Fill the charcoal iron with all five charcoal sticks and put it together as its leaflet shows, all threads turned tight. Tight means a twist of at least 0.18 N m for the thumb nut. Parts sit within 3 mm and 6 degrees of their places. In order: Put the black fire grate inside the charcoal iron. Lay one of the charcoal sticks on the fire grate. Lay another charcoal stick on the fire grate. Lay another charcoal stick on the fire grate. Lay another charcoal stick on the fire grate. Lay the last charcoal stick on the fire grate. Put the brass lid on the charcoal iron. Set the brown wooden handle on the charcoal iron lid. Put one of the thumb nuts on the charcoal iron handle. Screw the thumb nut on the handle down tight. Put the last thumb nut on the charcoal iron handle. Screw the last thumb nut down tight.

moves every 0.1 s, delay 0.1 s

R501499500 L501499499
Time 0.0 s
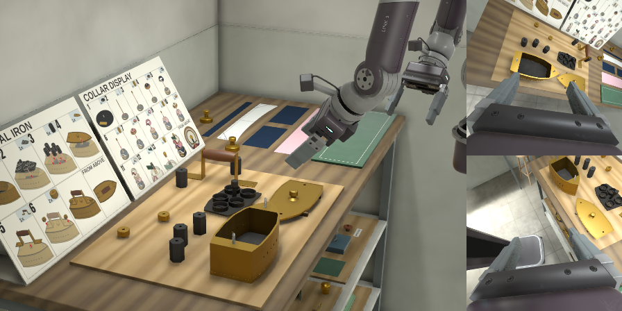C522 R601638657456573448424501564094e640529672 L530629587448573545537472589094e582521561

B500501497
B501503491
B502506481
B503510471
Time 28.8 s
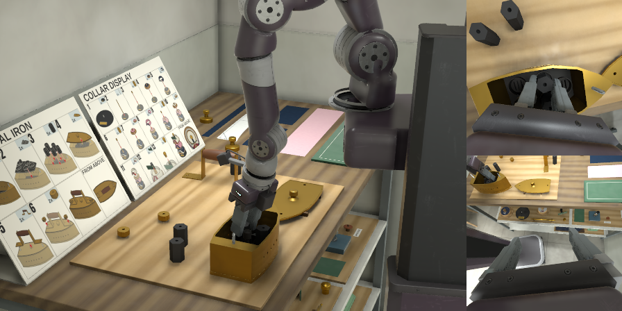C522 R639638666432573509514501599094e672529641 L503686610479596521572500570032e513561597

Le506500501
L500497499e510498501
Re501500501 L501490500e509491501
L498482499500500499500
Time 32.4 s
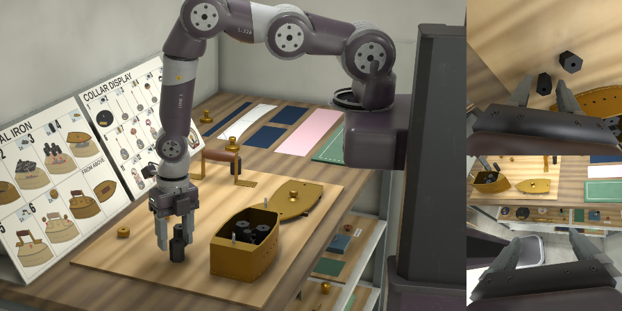C522 R639638666432573509514501599094e672529641 L467690601500600500586500550050e485566602

L501499500
L501499500500500500472
hold
hold
hold
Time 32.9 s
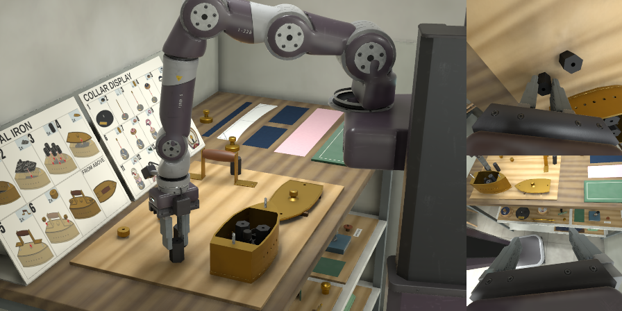C522 R639638666432573509514501599094e672529641 L467690601500600500586500550027e485566602

L501498500
L501490499500500500494
L502478499
L507463498
L516453496
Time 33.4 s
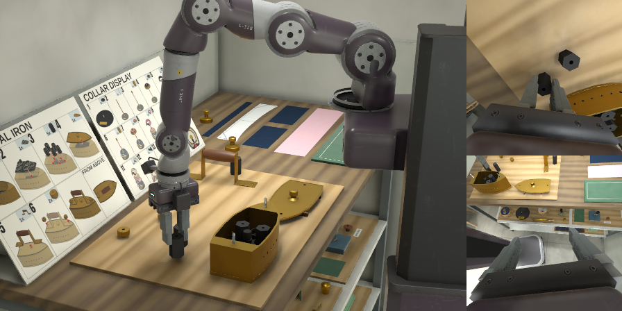C522 R638638666433573509514501599094e672529641 L467686601500600500586500550027e486561602

L532456493500501500500
L546465491
L554479489500501499500
L558490488
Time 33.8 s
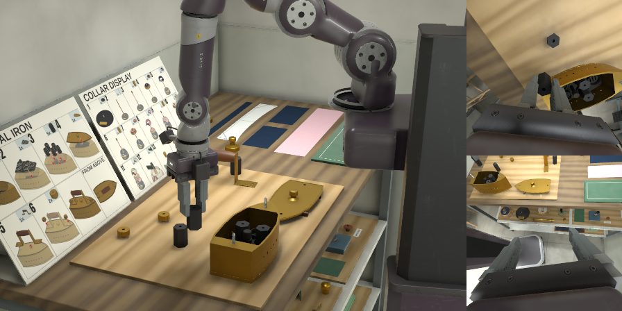C522 R639638666432573509514501599094e672530641 L480668598498600500587501550027e495543599

L555499489
L547504490500501499500
L532508494
L518510497
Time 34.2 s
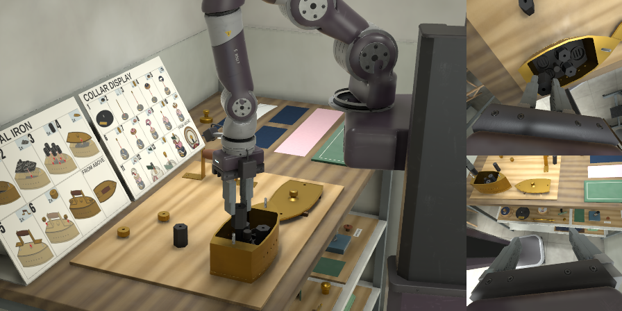C522 R639638666432573509514501599094e672529641 L502667593499600500587501549027e497540592

L509507499
hold
hold
Le511497501
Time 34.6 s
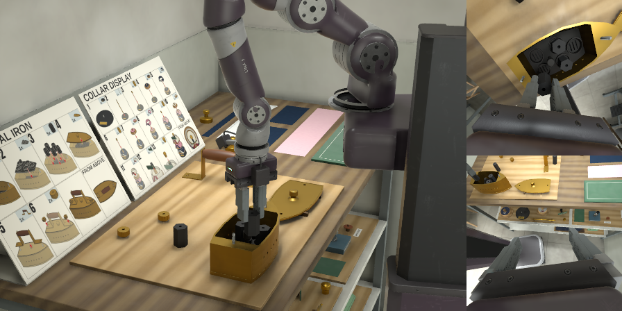C522 R639638666432573509514501599094e672529641 L507670593500600500588500548027e495544590

hold
hold
L501504499
L501509499
L501516500
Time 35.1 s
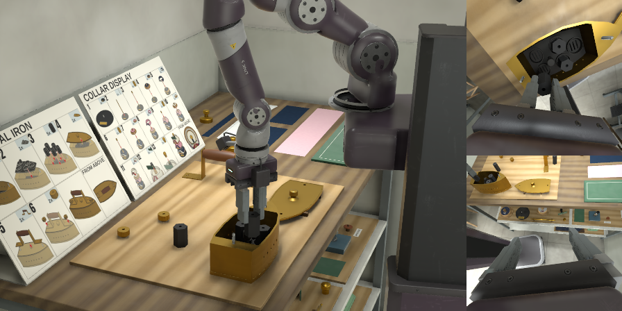C522 R639638666432573509514501599094e672529641 L507671592500600500588500548027e495545590

L501522500
L501523500
L501520499
L501515499
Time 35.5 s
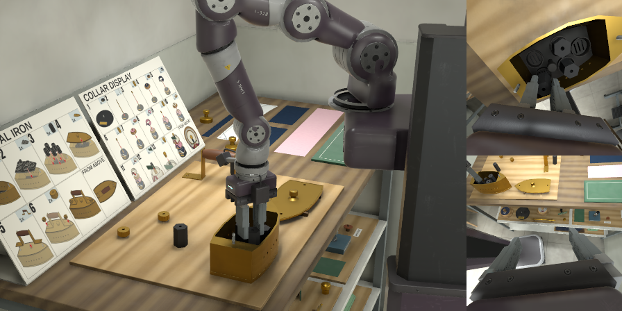C522 R639638666432573509514501599094e672529641 L507681593500600500588500548027e490555589

L500510500
Re500500501 L501506500e502506501
L501503500
hold
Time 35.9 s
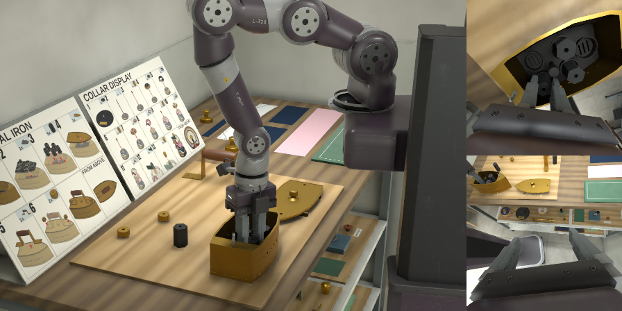C522 R639638666433573509514501599094e672529641 L507686592500600500588500548027e489561589

hold
hold
L501500499500500500510
L501499500500500500505
L501499500
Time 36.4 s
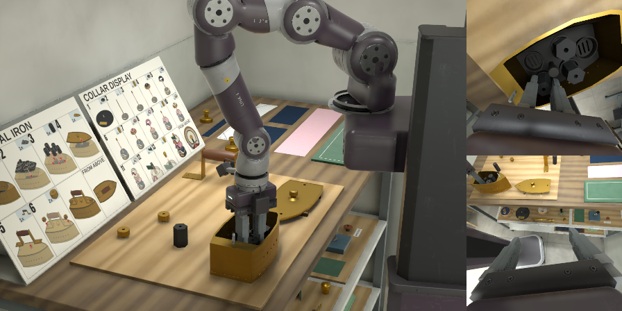C522 R639638666432573509514501599094e672529641 L507686592500600500588500548037e489561589

hold
hold
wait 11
L501497500
L501489500
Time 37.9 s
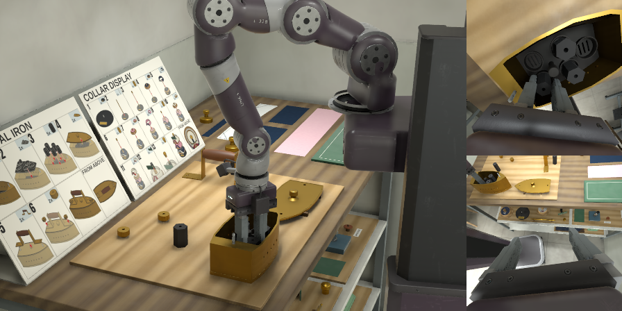C522 R639638666432573509514501599094e672529641 L507685592500600500588500548032e489561589

L497481502
L485476509501499501500
L471477517502497502500
L459486524504494503500
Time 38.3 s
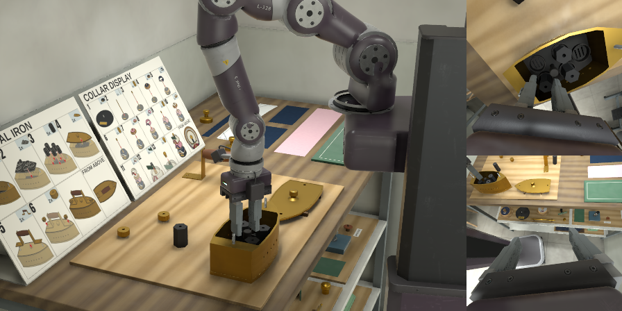C522 R639638666432573509514501599094e672529641 L502677595499600501587501549032e492553592

L452496529506493503500
L451501530506493503500e565517522
Re500500499 L452504529506493504500e563525518
L453504529506493503500e550529516
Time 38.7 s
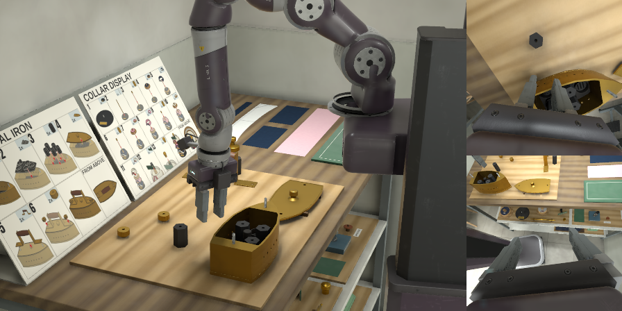C522 R638638666433573509514501599094e672530640 L484677606493600506582502557032e494549602

L452507530507493500500e527533513
L461513525e515535506
L467515519507497494500e516535503
Le518534502
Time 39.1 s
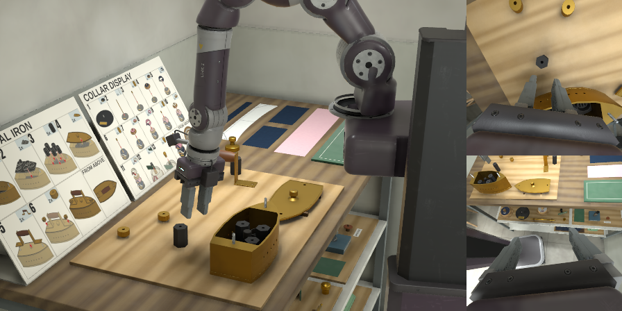C522 R639638666432573509514501599094e672529641 L476677611485599507579508560032e500552607

L471513518e517534502
Le517534503
Le517534503
Le517534503
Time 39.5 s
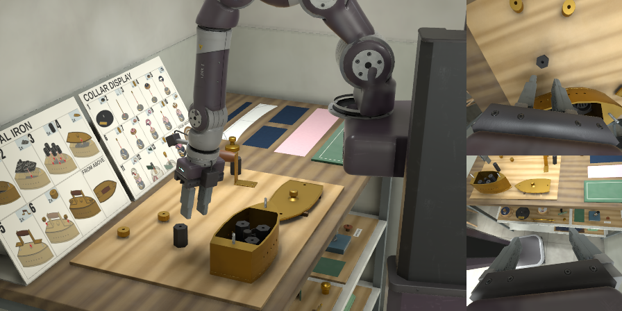C522 R639638666432573509514501599094e672529641 L477677611485599507579508560032e500552607

Le517534503
Le517534503
L501499499500500500500
hold
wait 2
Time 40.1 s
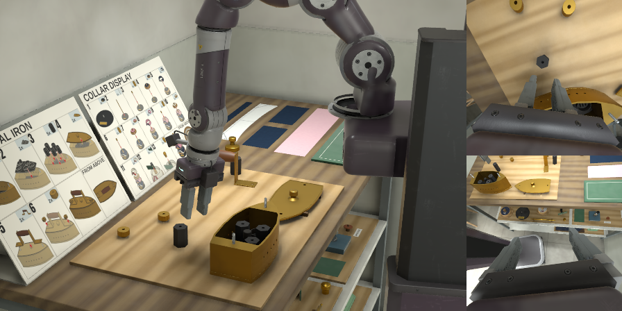C522 R639638666432573509514501599094e672529641 L476677611485599507579508560032e500552607

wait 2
L501499500
Re500501500 Le495499500
L500499500500500500518
Re501500500 L497500498497500501500e502502505
L495501500494500501500
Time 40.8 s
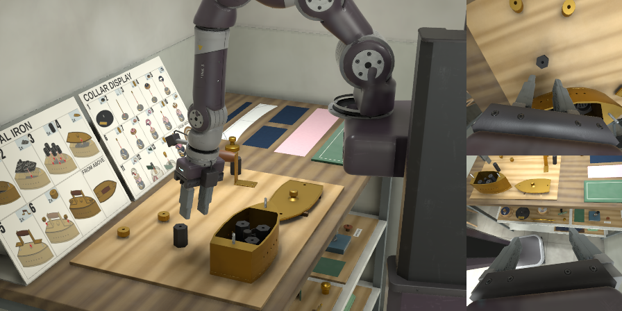C522 R639638666432573509514501599094e672530641 L476677611485599506579508560049e498552607

Re500500501 L494503506493499499500e527514513
Re500499501 L491505509494498497500e524519513
L492504507499499497500
L494503504506499498500
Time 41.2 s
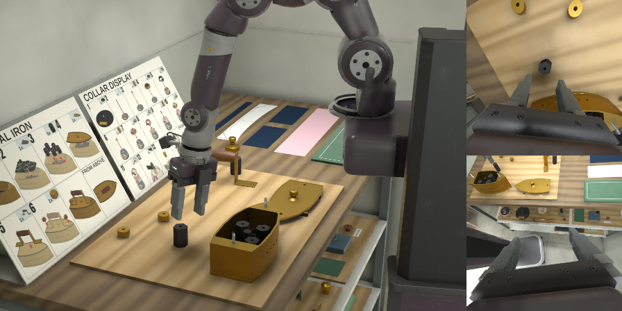C522 R639638666432573509514501599094e672529641 L473679614487599497579511561050e506557611

L495502501509499499500
L495501501509500499500
L495500504508500499500
L495500505505500500500
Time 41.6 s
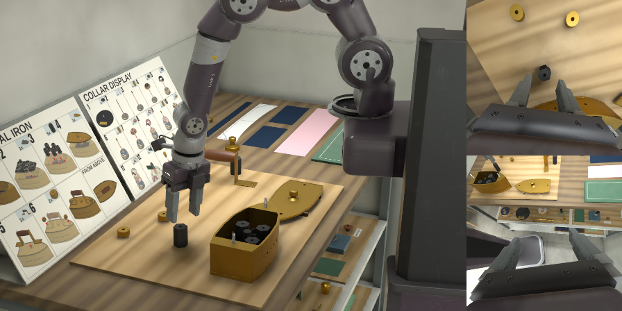C522 R638638666433573509514501599094e672529641 L470680615490599509578502562050e504559608

hold
L499500501501500500500
hold
hold
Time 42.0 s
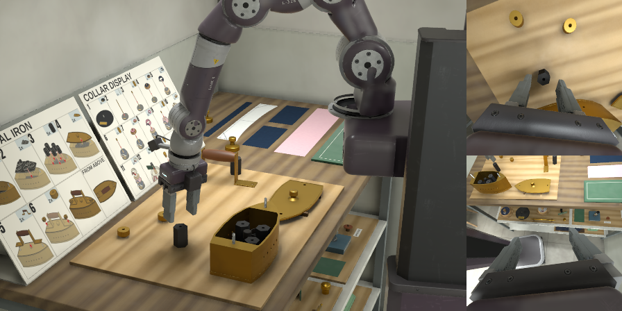C522 R639638666432573509514501599094e672529641 L469681616490599513578500562050e505561607

hold
Re502498506 L501504499
L500511500
L499517501
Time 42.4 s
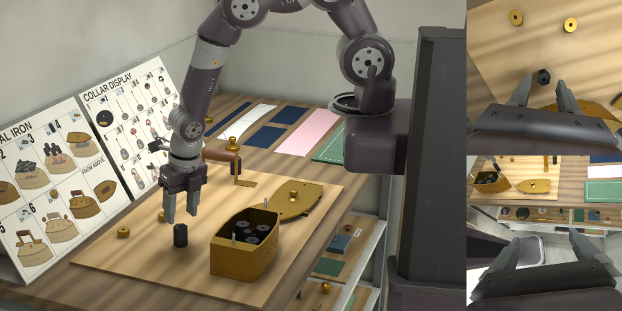C522 R639638666432573509514501599094e673529642 L469682616490599513578500562050e504562607

L499519502
L499515501
L500509500
L501503500
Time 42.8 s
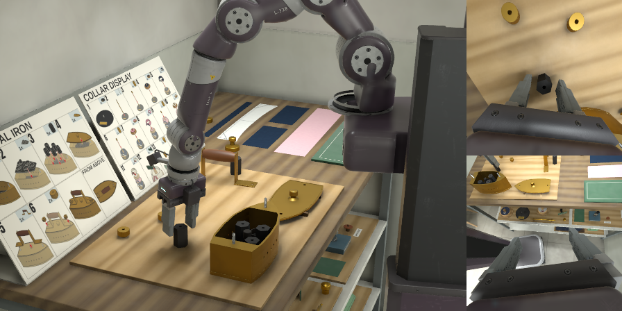C522 R638638666432573509514501599094e673529643 L468690617491599513578499562050e502569608

hold
hold
hold
L501499499500500500472
hold
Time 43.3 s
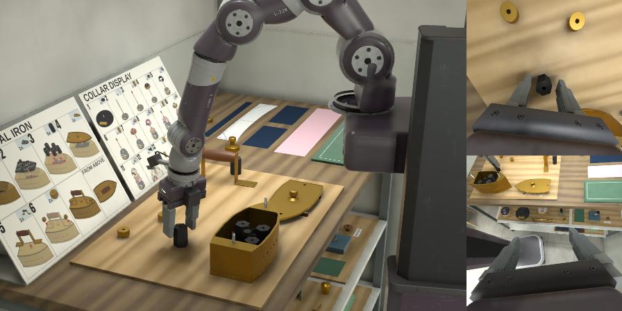C522 R639638666432573509514501599094e673529643 L468690617490599513578500562050e502570608

hold
L501499500
L501498500
L501491499500500500494
L502482498500499500500
